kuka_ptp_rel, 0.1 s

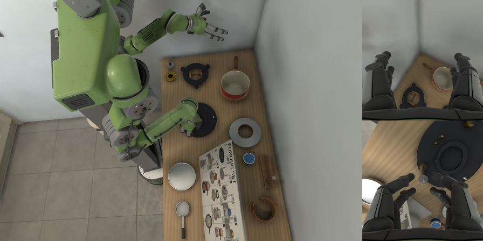R joints -17 -38 13 126 136 125 117, 235 -149 863, 0 0 -100, 80 60 0, 31, tips 18 -24 147, 18 24 146, -18 24 146, -18 -24 146. L joints -16 -64 74 115 127 91 -91, 457 200 1163, 79 21 -58, 26 -96 0, 126, tips 18 74 147, 18 -74 147, -18 -74 147, -18 74 147. Torso joints 808. Base. Camera 202 -607 2040, -1 40 -91, 96 -24 -11

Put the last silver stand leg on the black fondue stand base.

R: PTP_REL {A1 -0.01, A2 -0.75, A3 1.69, A4 1.13, A5 -2.07, A6 3.34, A7 -2.05}
R: GRIP(31.4)
